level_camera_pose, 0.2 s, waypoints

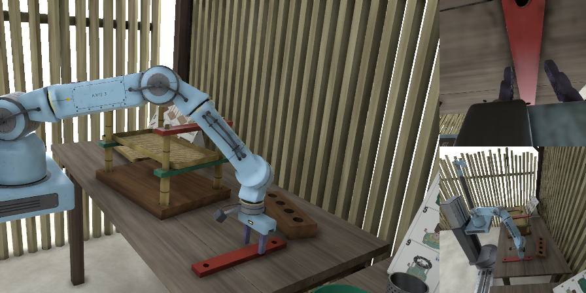R 117 536 955, 0 100 0, 63 -1 -78, 48. Base. Camera 1308, 2 28 96, 100 -8 0
R529634489500600500563499422048 B500500500

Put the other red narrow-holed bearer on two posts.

R529638489500600499559499419048
